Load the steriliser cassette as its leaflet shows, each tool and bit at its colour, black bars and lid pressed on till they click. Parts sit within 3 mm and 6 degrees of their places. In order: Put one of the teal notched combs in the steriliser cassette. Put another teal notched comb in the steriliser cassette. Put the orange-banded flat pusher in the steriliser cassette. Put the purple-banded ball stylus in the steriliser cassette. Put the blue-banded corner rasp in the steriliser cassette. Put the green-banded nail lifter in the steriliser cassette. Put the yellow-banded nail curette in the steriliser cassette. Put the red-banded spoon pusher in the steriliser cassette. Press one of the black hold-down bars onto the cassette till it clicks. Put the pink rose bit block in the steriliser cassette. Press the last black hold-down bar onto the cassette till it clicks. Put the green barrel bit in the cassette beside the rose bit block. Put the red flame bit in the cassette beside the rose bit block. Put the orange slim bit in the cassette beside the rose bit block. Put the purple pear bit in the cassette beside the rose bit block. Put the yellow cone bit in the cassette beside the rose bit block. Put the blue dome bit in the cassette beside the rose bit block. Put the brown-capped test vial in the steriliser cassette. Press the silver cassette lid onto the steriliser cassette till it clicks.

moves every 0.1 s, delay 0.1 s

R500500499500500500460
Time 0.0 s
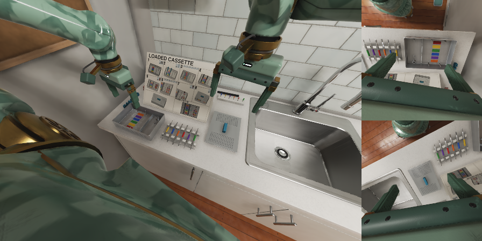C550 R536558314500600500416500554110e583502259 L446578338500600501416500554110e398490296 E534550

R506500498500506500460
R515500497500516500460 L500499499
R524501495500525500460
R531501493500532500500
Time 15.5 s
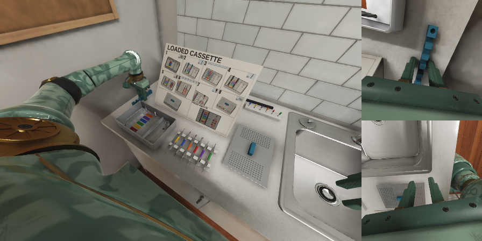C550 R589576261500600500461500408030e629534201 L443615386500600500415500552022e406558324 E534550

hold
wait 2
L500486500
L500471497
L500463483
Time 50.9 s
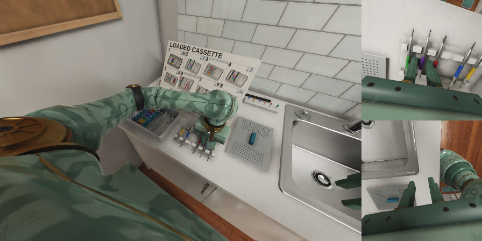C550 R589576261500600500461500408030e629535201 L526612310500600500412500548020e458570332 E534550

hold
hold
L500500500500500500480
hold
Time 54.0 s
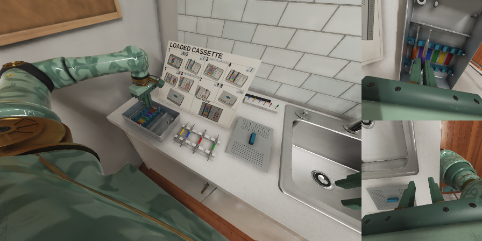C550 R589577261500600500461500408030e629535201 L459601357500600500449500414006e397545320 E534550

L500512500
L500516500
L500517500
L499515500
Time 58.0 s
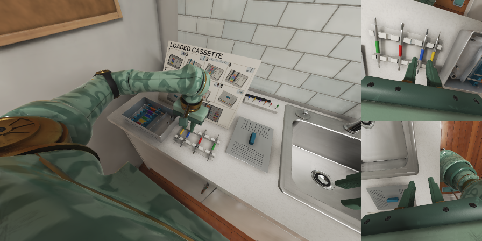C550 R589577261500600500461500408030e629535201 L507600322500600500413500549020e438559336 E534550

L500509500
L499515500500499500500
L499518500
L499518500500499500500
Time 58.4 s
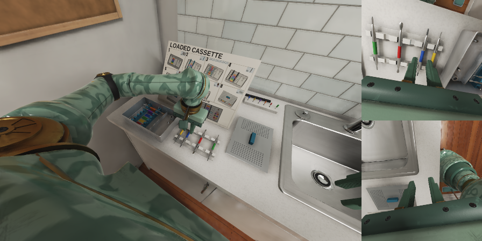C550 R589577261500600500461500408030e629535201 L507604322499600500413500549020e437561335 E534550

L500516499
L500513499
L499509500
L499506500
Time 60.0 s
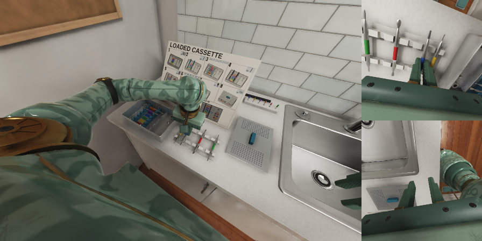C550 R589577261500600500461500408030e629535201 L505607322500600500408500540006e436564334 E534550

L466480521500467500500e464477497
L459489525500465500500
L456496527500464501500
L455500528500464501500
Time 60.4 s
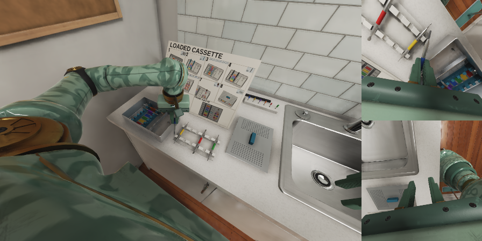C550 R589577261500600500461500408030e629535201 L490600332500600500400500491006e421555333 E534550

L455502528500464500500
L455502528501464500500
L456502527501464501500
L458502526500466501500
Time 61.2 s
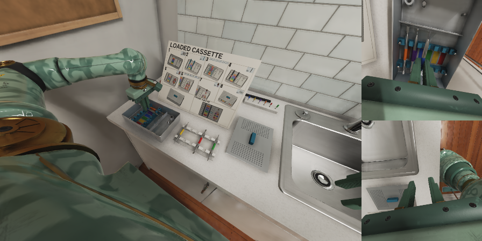C550 R589577261500600500461500408030e629535201 L457601352500600500448500414006e395544317 E534550

hold
hold
L500506500
L499513500
L499517499
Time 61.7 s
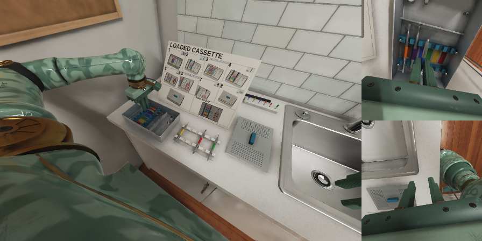C550 R589577261500600500461500408030e629535201 L457602352500600500449500414006e394544317 E534550

L500517499
L500515499
L500512500
L500509500
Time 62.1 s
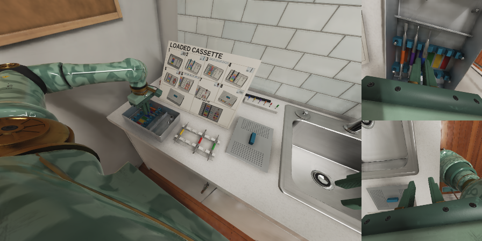C550 R589577261500600500461500408030e629535201 L457609352500600500449500414006e394545317 E534550

L500506499
hold
hold
hold
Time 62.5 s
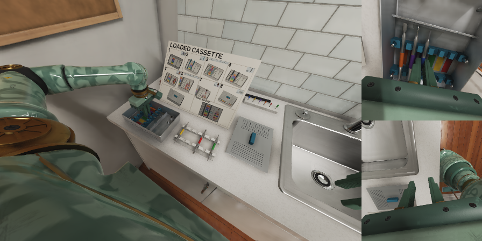C550 R589577261500600500461500408030e629535201 L457612352501600500449501414006e395546317 E534550

L500500500500500500500
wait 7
L500500500500500500510
L500500500500500500506
hold
hold
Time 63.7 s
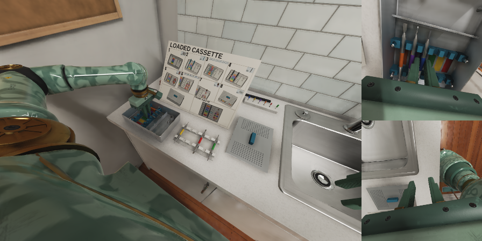C550 R589577261500600500461500408030e629535201 L457612353501600500449501414012e395546317 E534550

L500497499
L499486499500500501500
L501475498500502501500
L511469494500510500500
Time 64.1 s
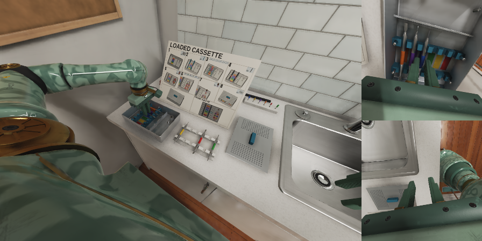C550 R589577261500600500461500408030e629535201 L457608352500600500449500414012e394545317 E534550

L522471487500518500500
L536481479499524500500
L546491472499528500508
L550498469500529500500
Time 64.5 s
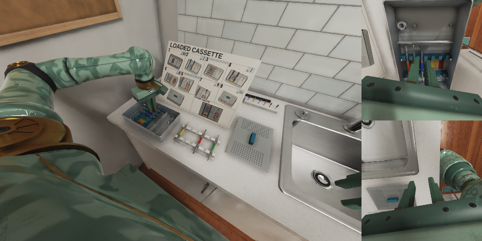C550 R589577261500600500461500408030e629535201 L469598345500600500426500433012e399546321 E534550

L551501469500529500500
L551501469499528500500
L551501469499528500500
L550502468500528500500
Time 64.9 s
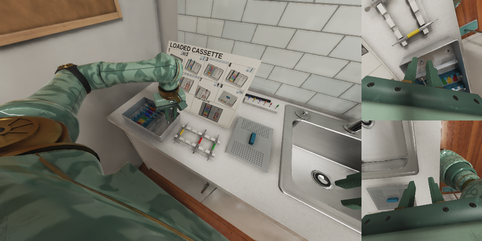C550 R589577261500600500461500408030e629535201 L488598334500600500406500466020e417552332 E534550

L550502468500529500500
L550502469500529499500e558513506
L550501469499528499500e558514501
L548501470499527499500e557512496
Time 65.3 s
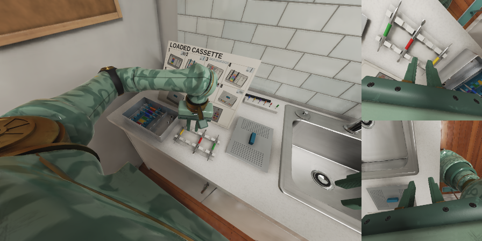C550 R589577261500600500461500408030e629534201 L513599319499600500401499514020e442557337 E534550

L544501472500525499500e552509492
L534502478500519499500e540507491
L523501485500513499500e526506492
L511500493500506499500
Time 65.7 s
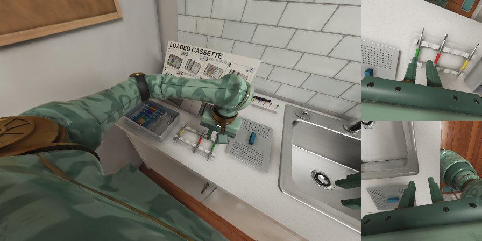C550 R589577261500600500461500408030e628535202 L531600308499600500411499546020e465560335 E534550

hold
L500500500500500500500
hold
hold
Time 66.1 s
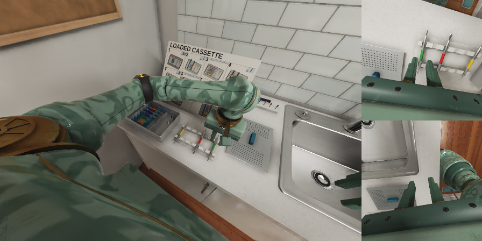C550 R589577261500600500461500408030e629535201 L533600307499600500413500549020e468561334 E534550

L499507501
L499514501500499500500
L499518501
L500519501500499499500
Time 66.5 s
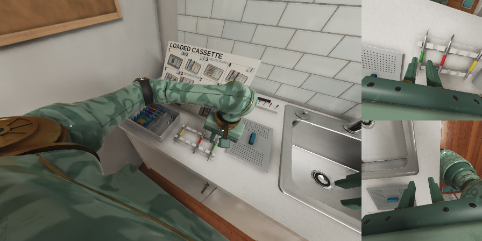C550 R589577261500600500461500408030e629535201 L533604308499600500413499549020e468564333 E534550

L500517500
L499513499e498514495
L499510499e499512495
L500508500
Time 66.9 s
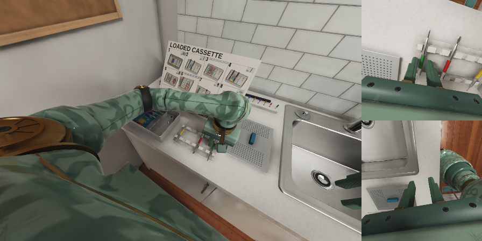C550 R589577261500600500461500408030e629534201 L533611308500600500412500548020e466570331 E534550

hold
hold
hold
L500500499500500500480
hold
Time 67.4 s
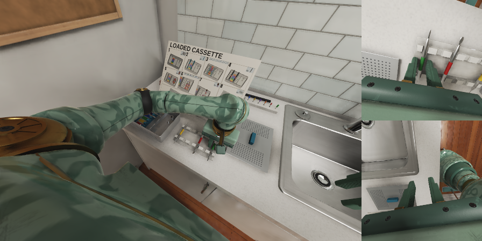C550 R589577261500600500461500408030e629535201 L533613308500600500412500548020e466572330 E534550

hold
hold
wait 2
L499488500500498500500
L496477502500494500500
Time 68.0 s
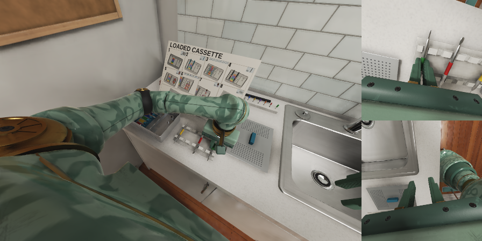C550 R589577261500600500461500408030e629535201 L533613308500600500412500548006e466572330 E534550

L484471508500486500500
L470471515500479500500
L459479522500475501500e457477513
L452490525499473501500e447487507
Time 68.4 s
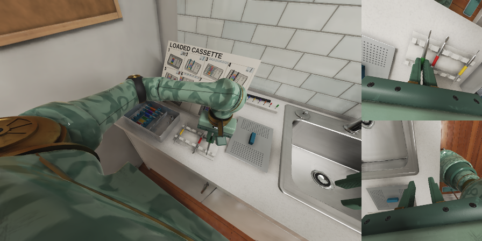C550 R589577261500600500461500408030e628535201 L526602311501600501405500530006e459561336 E534550

L449497526499473501500e441491502
L448500527500473501500e440491496
L448501527500472501500e440491491
L448502527500472501500
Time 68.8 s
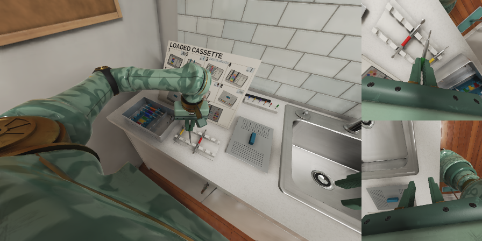C550 R589577261500600500461500408030e629535201 L505599322500600500400500490006e435556336 E534550

L448502527500473501500
L448501527500473500500
L448502526500473500500
L449501526501473501500
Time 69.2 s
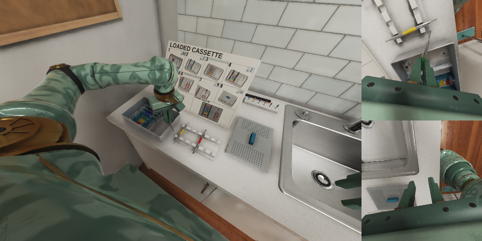C550 R589577261500600500461500408030e629535201 L482600334500600499413500450006e410550328 E534550

L451501525501474501500
L455501523500477501500
L464501518500482500500
L476500513501487500500
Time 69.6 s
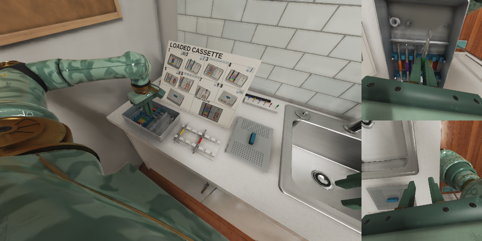C550 R589577261500600500461500408030e629535201 L461601344500600500439500421006e394544317 E534550

L488500506501493501500
L496500501
L499499500500500500500
L500499500
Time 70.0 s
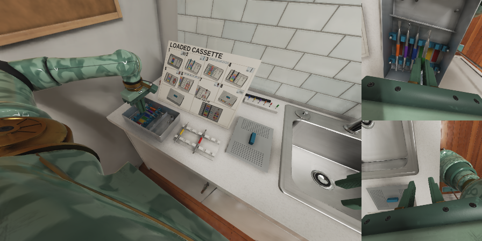C550 R589577261500600500461500408030e629535201 L454601348500600500449500414006e391541314 E534550

hold
hold
hold
L500507499
L500514499
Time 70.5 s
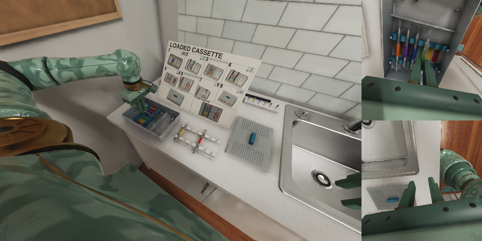C550 R589577261500600500461500408030e629535201 L454601348500600500449500414006e391541314 E534550

L501517499
L500518499
L500516499
L500513499
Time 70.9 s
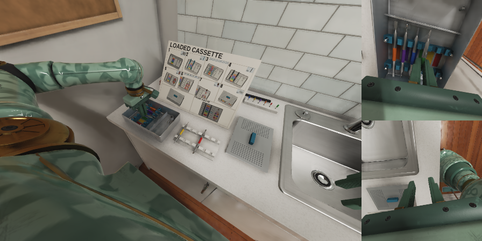C550 R589577261500600500461500408030e629535201 L454607348500600500449500414006e391543314 E534550

L500509500
L500506500
hold
hold
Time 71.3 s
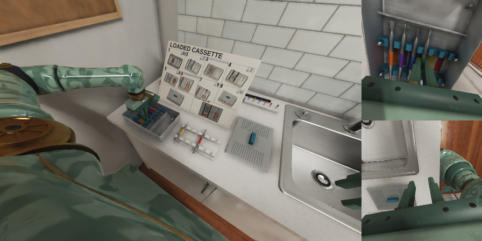C550 R589577261500600500461500408030e629535201 L454612348500600500449500414006e392544314 E534550

L500500500
hold
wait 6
L500500500500500500510
L500500500500500500506
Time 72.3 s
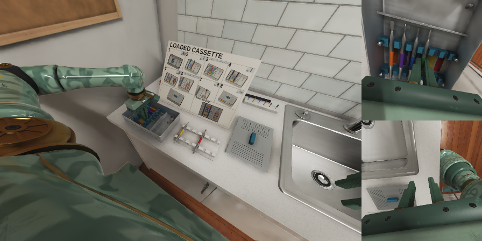C550 R589577261500600500461500408030e629535201 L454612348500600500449500414009e392544315 E534550

hold
hold
L500497499
L499487499
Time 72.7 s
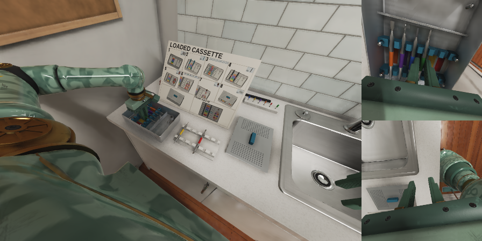C550 R589577261500600500461500408030e629535201 L454612348500600500449500414012e392544314 E534550

L500478499500501500500
L503474498500508500500
L508476496500516500500
L519480491499524500500
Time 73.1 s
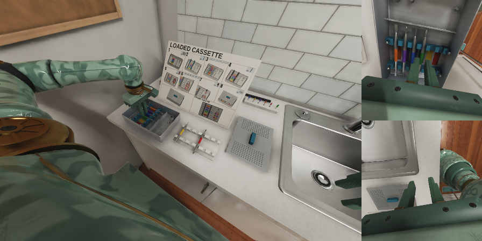C550 R589577261500600500461500408030e629535201 L455603347500600500442500419012e391542314 E534550

L529486485499530500508
L535492482500533500500
L537498481500533500500
L537501481500534500500
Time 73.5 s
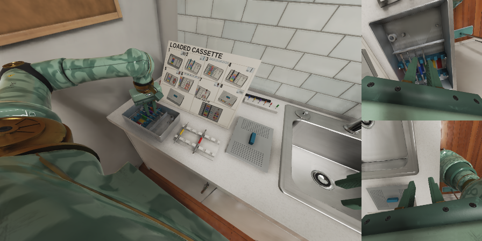C550 R589577261500600500461500408030e629535201 L468598341500600500412500453020e397545320 E534550

L537502481500534500500
L537502481499533500500
L537502481499533500500
L536502481500533500500
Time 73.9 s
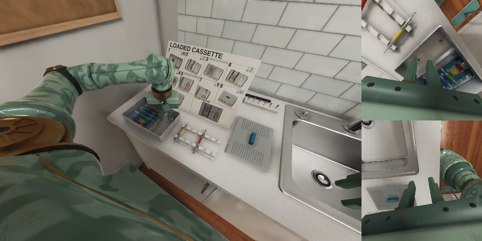C550 R589577261500600500461500408030e629534201 L485599333500600500400500503020e411552329 E534550

L534502482500532500500
L529501485500526499500
L521501489500518499500
L510501494500509500500
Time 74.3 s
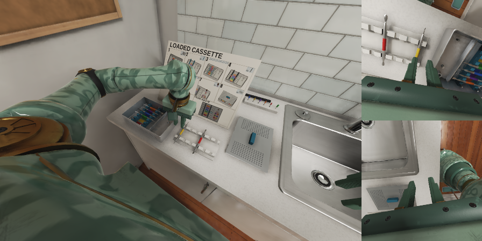C550 R589577261500600500461500408030e628534201 L498600326500600500410500545020e427557334 E534550

L503500498500503500500
hold
hold
L499507499
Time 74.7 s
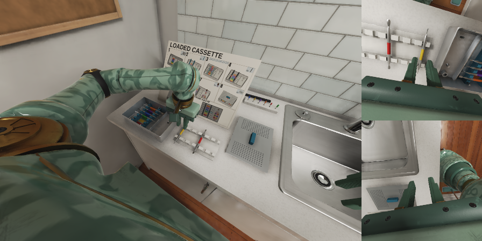C550 R589577261500600500461500408030e629535201 L500600325500600500413500549020e430557335 E534550

L499514499500499500500
L499518500
L499519500500499499500
L500517499e498515494
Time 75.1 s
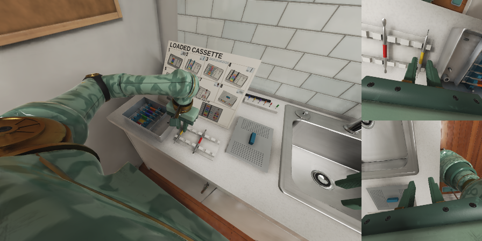C550 R589577261500600500461500408030e629535201 L500606325500600500413500548020e430561334 E534550

L500514499500500500500
L500510500
L499507500
hold
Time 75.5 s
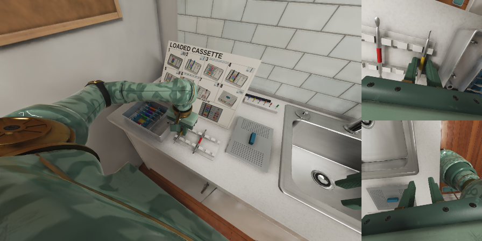C550 R589577261500600500461500408030e629535201 L500612325500600500412500548020e429566332 E534550

hold
L500500500
L500500500500500500480
hold
hold
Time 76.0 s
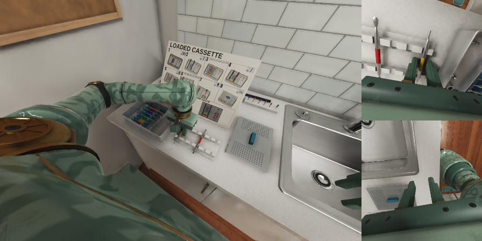C550 R589577261500600500461500408030e629535201 L500613325500600500412500548018e429566332 E534550

hold
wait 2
L500490500500497500500
L498480501500493500500
L489474504500483500500
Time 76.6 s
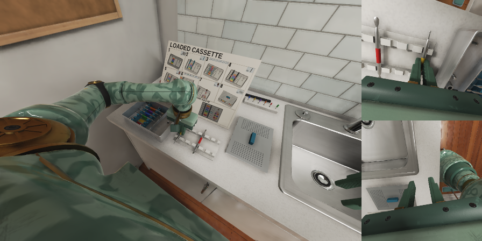C550 R589577261500600500461500408030e629535201 L500611325500600500412500547006e429565332 E534550

L479474507500474500500
L468480512500468500500
L461488515500465500500
L457495516500464500500
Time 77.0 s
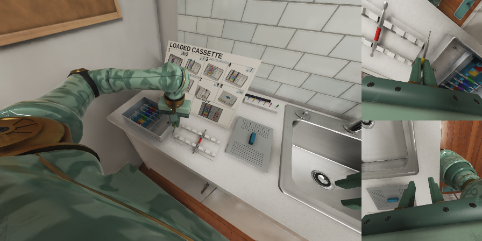C550 R589577261500600500461500408030e629535201 L491601328500600500401500513006e420555332 E534550

L456499516500464501500
L456501516500464501500
L457502516500464500500
L457502517500464500500
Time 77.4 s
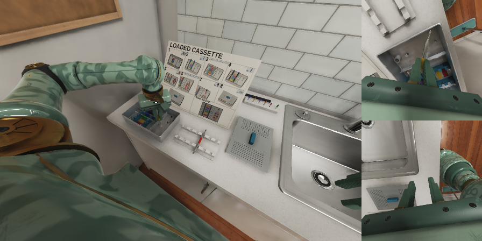C550 R589577261500600500461500408030e629535201 L472600335500600500409500459006e402547323 E534550

L458502516500466501500
L465502513500472501500
L474501510501479500500
L486500505501488500500
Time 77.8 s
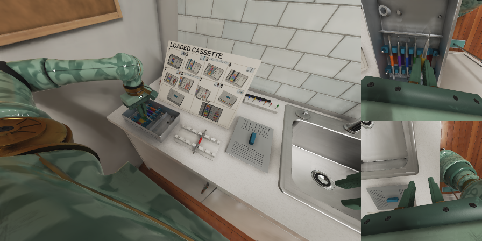C550 R589577261500600500461500408030e629535201 L455601342500600499440500420006e390541312 E534550

hold
hold
hold
hold
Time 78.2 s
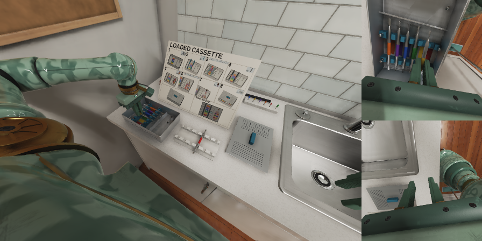C550 R589577261500600500461500408030e629535201 L451601343500600500449500414006e388539310 E534550

L499506500
L499513500
L500517500
L500517500
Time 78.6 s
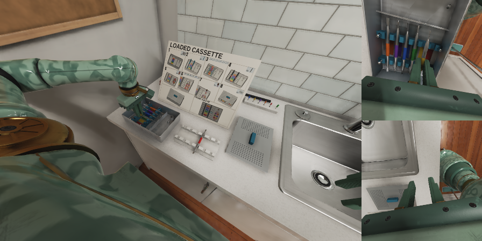C550 R589577261500600500461500408030e629535201 L451604343500600500449500414006e388540310 E534550

L500514499
L500512499
L500509500
L500506500
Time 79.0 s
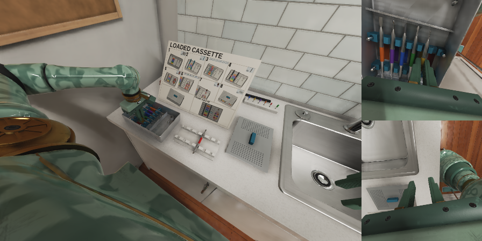C550 R589577261500600500461500408030e629535201 L451610343500600500449500414006e389541311 E534550

hold
hold
hold
L500500500500500500500
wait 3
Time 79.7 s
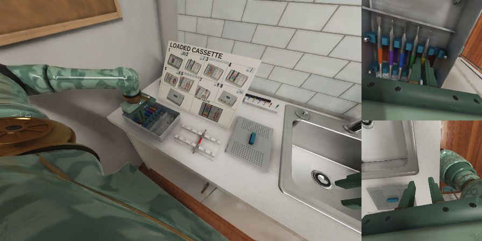C550 R589577261500600500461500408030e629535201 L451612344500600500449500414006e389541311 E534550

hold
hold
hold
hold
L500500500500500500510
L500500500500500500506
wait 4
